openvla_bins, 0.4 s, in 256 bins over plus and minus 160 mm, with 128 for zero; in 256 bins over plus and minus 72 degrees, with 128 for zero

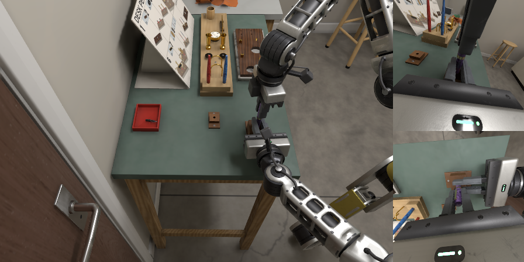R 178 -55 778, 2 59 80, 15 79 -59, 15. L 179 -27 819, -6 -68 73, 100 -5 3, 13. Base. Camera 1553, -1 -59 -80

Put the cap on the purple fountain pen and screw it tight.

128 128 128 129 178 196 0 128 128 128 128 128 128 2 128 128 128
